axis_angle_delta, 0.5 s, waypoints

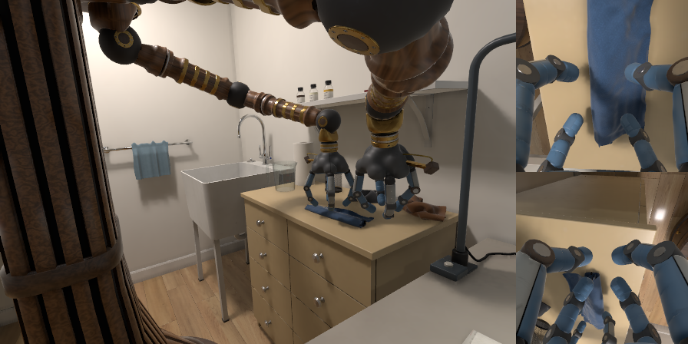R 614 -364 254, 24 14 -96, -71 70 -7, 40, tips 0 -30 179, 30 0 179, 0 30 178, -30 0 178. L 653 -127 205, 0 0 -100, 67 74 0, 82, tips 0 50 179, 50 0 179, 0 -51 179, -51 0 179. Base. Camera 0 -781 494, 48 86 -18, 86 -50 -7

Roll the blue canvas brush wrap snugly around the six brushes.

right position: 0.0 0.0 0.0; gripper: 4.0; thumb: 0.0 0.0 0.0; index: 0.0 0.0 0.0; middle: 0.0 0.0 0.0; ring: 0.0 0.0 0.0
left position: 0.0 0.0 -3.7; rotation: -0.63 -0.77 -0.15 0.2; thumb: 0.0 0.0 0.0; index: 0.1 0.0 0.0; middle: 0.0 0.0 0.0; ring: 0.0 0.0 0.0
base: 0.0 0.0 0.0
